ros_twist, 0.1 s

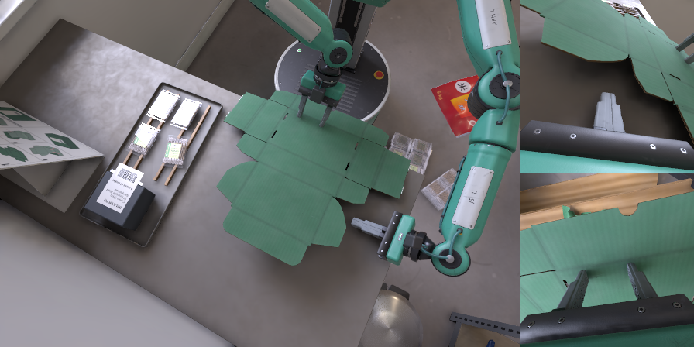R 535 48 792, 45 -4 -89, 7 100 -1, 60. L 777 262 799, -7 -91 -41, -100 7 1, 0. Base. Camera 967 138 1588, -26 -19 -95, -41 91 -7

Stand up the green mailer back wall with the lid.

right_twist: {linear: {x: 0.000, y: 0.000, z: 0.000}, angular: {x: 0.00, y: 0.00, z: 0.00}}
right_gripper: {position: 0.060}
left_twist: {linear: {x: -0.016, y: -0.198, z: 0.003}, angular: {x: 0.00, y: 0.00, z: 0.00}}
left_gripper: {position: 0.000}
cmd_vel: {linear: {x: 0.000, y: 0.000}, angular: {z: 0.00}}
